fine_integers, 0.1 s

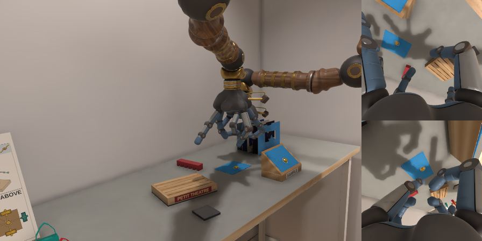R 624 -118 96, -6 38 -92, -10 92 38, 16, tips 0 -1 179, 34 0 132, 0 34 132, -34 0 132. L 570 39 158, 2 -2 -100, -92 39 -3, 60, tips 0 41 171, 145 0 159, 0 -39 171, -146 0 157. Base. Camera 91 937 432, 61 -77 -19, -79 -61 -5
62387,-11823,9569,1696,-30412,-6063,1578,0,-96,17901,3430,4,13219,2,3442,13234,-3450,0,13177,56961,3893,15807,-17276,26138,-393,6023,0,4067,17138,14452,6,15897,-15,-3917,17056,-14580,8,15742,0,0,0

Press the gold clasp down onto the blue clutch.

62883,-14040,10973,1754,-30328,-5990,1568,0,-117,17910,3390,19,13221,4,3478,13238,-3459,-4,13169,56981,3888,15806,-17278,26134,-393,5962,0,3905,17035,14653,6,15688,-14,-3953,17071,-14540,9,15762,2,-5,3
